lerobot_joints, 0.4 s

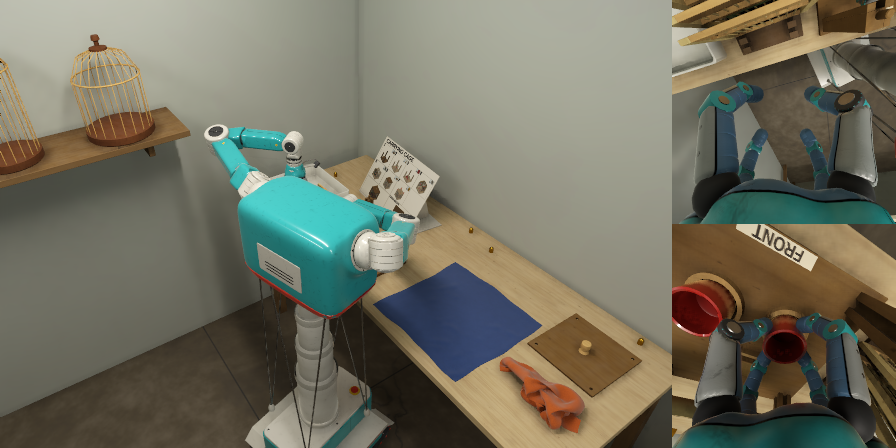R joints 72 -5 -78 70 67 -84 33, 343 119 49, 0 -1 -100, 57 82 0, 39, tips 0 -25 124, 26 0 123, 0 27 123, -26 0 123. L joints 53 94 -38 142 -75 90 -12, 278 333 271, 0 1 -100, 24 -97 0, 59, tips 0 36 123, 37 0 123, 0 -36 123, -36 0 123. Torso joints 496. Base. Camera -884 -936 1353, 60 55 -59, 66 -75 -2
{"right_j1.pos": 72.1, "right_j2.pos": -5.2, "right_j3.pos": -78.1, "right_j4.pos": 69.9, "right_j5.pos": 67.2, "right_j6.pos": -84.3, "right_j7.pos": 33.3, "right_grip.pos": 31, "right_thumb_x.pos": 0.0, "right_thumb_y.pos": -25.1, "right_thumb_z.pos": 123.7, "right_index_x.pos": 25.9, "right_index_y.pos": 0.0, "right_index_z.pos": 123.3, "right_middle_x.pos": 0.0, "right_middle_y.pos": 27.0, "right_middle_z.pos": 123.5, "right_ring_x.pos": -25.9, "right_ring_y.pos": 0.0, "right_ring_z.pos": 122.9, "left_j1.pos": 52.8, "left_j2.pos": 94.3, "left_j3.pos": -37.8, "left_j4.pos": 142.1, "left_j5.pos": -75.4, "left_j6.pos": 90.3, "left_j7.pos": -12.5, "left_grip.pos": 47, "left_thumb_x.pos": 0.0, "left_thumb_y.pos": 36.4, "left_thumb_z.pos": 123.3, "left_index_x.pos": 36.5, "left_index_y.pos": 0.0, "left_index_z.pos": 123.2, "left_middle_x.pos": 0.0, "left_middle_y.pos": -36.4, "left_middle_z.pos": 123.2, "left_ring_x.pos": -36.4, "left_ring_y.pos": 0.0, "left_ring_z.pos": 123.2, "t1.pos": 496.1, "forward.pos": 0.0, "left.pos": 0.0, "turn_left.pos": 0.0}

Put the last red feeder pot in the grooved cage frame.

{"right_j1.pos": 72.0, "right_j2.pos": -5.2, "right_j3.pos": -78.2, "right_j4.pos": 69.8, "right_j5.pos": 67.1, "right_j6.pos": -84.3, "right_j7.pos": 33.3, "right_grip.pos": 44, "right_thumb_x.pos": 0.0, "right_thumb_y.pos": -36.2, "right_thumb_z.pos": 123.7, "right_index_x.pos": 35.9, "right_index_y.pos": 0.0, "right_index_z.pos": 123.3, "right_middle_x.pos": 0.0, "right_middle_y.pos": 36.8, "right_middle_z.pos": 123.5, "right_ring_x.pos": -35.6, "right_ring_y.pos": 0.0, "right_ring_z.pos": 122.9, "left_j1.pos": 52.8, "left_j2.pos": 94.3, "left_j3.pos": -37.8, "left_j4.pos": 142.1, "left_j5.pos": -75.4, "left_j6.pos": 90.3, "left_j7.pos": -12.5, "left_grip.pos": 47, "left_thumb_x.pos": 0.0, "left_thumb_y.pos": 36.4, "left_thumb_z.pos": 123.4, "left_index_x.pos": 36.8, "left_index_y.pos": 0.0, "left_index_z.pos": 123.3, "left_middle_x.pos": 0.0, "left_middle_y.pos": -36.7, "left_middle_z.pos": 123.3, "left_ring_x.pos": -36.7, "left_ring_y.pos": 0.0, "left_ring_z.pos": 123.3, "t1.pos": 496.0, "forward.pos": 0.1, "left.pos": 0.0, "turn_left.pos": 0.0}
